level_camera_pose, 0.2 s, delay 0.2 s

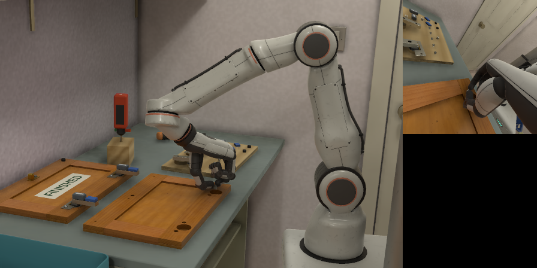R 57 570 1510, 14 99 7, 89 -16 43, 0, tips 25 54 154, 26 79 157, 9 62 97, -14 59 86, -30 57 78. Camera 1391, 1 26 96, 100 -3 0
R514642627514599507589484543000t500500500i500500500m500500500r500500500l500500500

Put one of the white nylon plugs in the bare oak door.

R514643628499600500590501544000t500502499i500499499l501500500
